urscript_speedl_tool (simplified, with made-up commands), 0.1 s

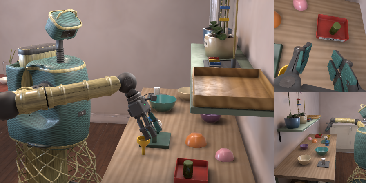R 66 609 1452, 47 86 -19, -36 0 -93, 54. Camera 758, 0 29 96, 100 0 0

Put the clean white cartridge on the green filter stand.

speedl(in_tool([-0.139, -0.134, -0.121, 0.00, 0.00, 0.00]), a=5)
rq_move(131)
